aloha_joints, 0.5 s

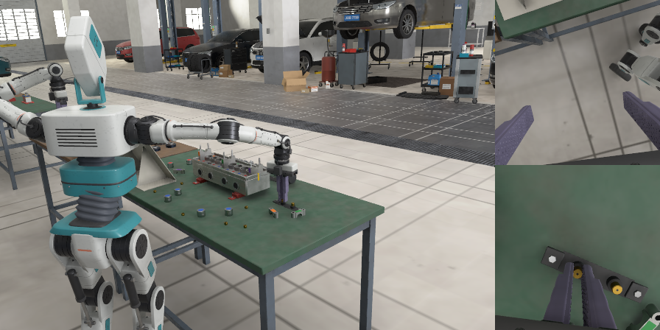R joints 97 89 -120 61 102 -70 -9, 304 -714 28, 0 0 -100, -37 -93 0, 12. L joints 152 68 -118 114 122 -109 1, 330 334 351, 0 0 -100, -71 -71 0, 128. Torso joints 389. Base. Camera -1467 -1002 763, 92 23 -30, 23 -97 -5
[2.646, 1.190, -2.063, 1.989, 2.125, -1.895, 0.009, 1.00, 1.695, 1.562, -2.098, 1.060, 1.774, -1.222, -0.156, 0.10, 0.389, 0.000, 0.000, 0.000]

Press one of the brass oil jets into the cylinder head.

[2.646, 1.190, -2.064, 1.989, 2.125, -1.895, 0.009, 1.00, 1.796, 1.653, -1.926, 1.209, 1.597, -1.442, -0.061, 0.00, 0.389, 0.000, 0.000, 0.000]
